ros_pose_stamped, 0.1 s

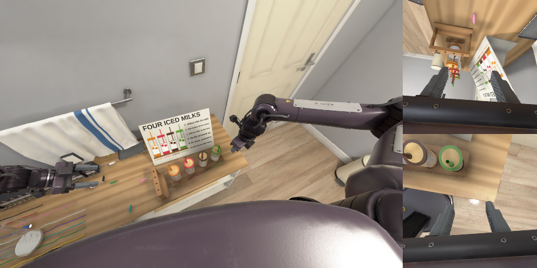R 420 -245 253, 15 2 -99, 50 -86 6, 51. L 393 407 255, 18 -69 -70, 95 30 -5, 70. Base. Camera 127 -11 830, 57 -10 -82, -18 -98 0
right_pose: {position: {x: 0.4196, y: -0.2450, z: 0.2534}, orientation: {x: 0.963, y: 0.260, z: 0.074, w: 0.012}}
right_gripper: {position: 0.0514}
left_pose: {position: {x: 0.3925, y: 0.4073, z: 0.2552}, orientation: {x: 0.537, y: 0.749, z: -0.247, w: 0.299}}
left_gripper: {position: 0.0698}
base: {forward: 0.0000, left: 0.0000, turn_left: 0.000}

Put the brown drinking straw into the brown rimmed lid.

right_pose: {position: {x: 0.4114, y: -0.2873, z: 0.2600}, orientation: {x: 0.984, y: 0.157, z: 0.089, w: 0.013}}
right_gripper: {position: 0.0554}
left_pose: {position: {x: 0.3925, y: 0.4069, z: 0.2557}, orientation: {x: 0.538, y: 0.749, z: -0.246, w: 0.299}}
base: {forward: 0.0000, left: -0.0001, turn_left: 0.000}
